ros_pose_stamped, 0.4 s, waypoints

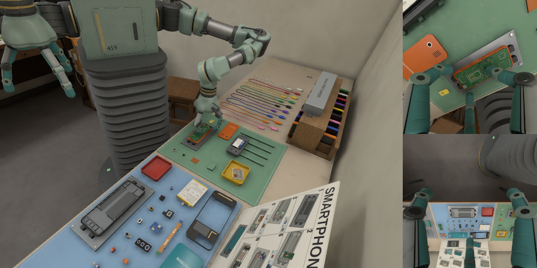R 387 -231 315, 0 0 -100, 0 100 0, 142, tips 0 -82 147, 71 41 147, -71 41 147. L 384 220 32, 3 -3 -100, 49 -87 4, 70, tips 0 41 144, 38 -22 147, -38 -22 146. Base. Camera 981 -130 584, -66 38 -65, 45 89 6
right_pose: {position: {x: 0.3873, y: -0.2307, z: 0.3146}, orientation: {x: 0.000, y: 1.000, z: 0.001, w: 0.000}}
right_gripper: {position: 0.1421}
right_thumb: {thumb_x: 0.0000, thumb_y: -0.0818, thumb_z: 0.1467}
right_index: {index_x: 0.0707, index_y: 0.0408, index_z: 0.1467}
right_middle: {middle_x: -0.0707, middle_y: 0.0408, middle_z: 0.1467}
left_pose: {position: {x: 0.3842, y: 0.2202, z: 0.0322}, orientation: {x: 0.967, y: 0.255, z: 0.010, w: 0.020}}
left_gripper: {position: 0.0698}
left_thumb: {thumb_x: 0.0000, thumb_y: 0.0414, thumb_z: 0.1445}
left_index: {index_x: 0.0377, index_y: -0.0220, index_z: 0.1468}
left_middle: {middle_x: -0.0377, middle_y: -0.0221, middle_z: 0.1465}
base: {forward: 0.0000, left: 0.0000, turn_left: 0.000}

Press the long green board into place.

right_pose: {position: {x: 0.3901, y: -0.2294, z: 0.3138}, orientation: {x: 0.000, y: 1.000, z: 0.000, w: -0.001}}
left_pose: {position: {x: 0.3827, y: 0.2236, z: 0.0269}, orientation: {x: 0.966, y: 0.258, z: 0.000, w: 0.000}}
left_gripper: {position: 0.0733}
left_thumb: {thumb_x: 0.0000, thumb_y: 0.0454, thumb_z: 0.1475}
left_index: {index_x: 0.0380, index_y: -0.0222, index_z: 0.1468}
left_middle: {middle_x: -0.0379, middle_y: -0.0223, middle_z: 0.1465}
base: {forward: 0.0001, left: -0.0001, turn_left: 0.000}
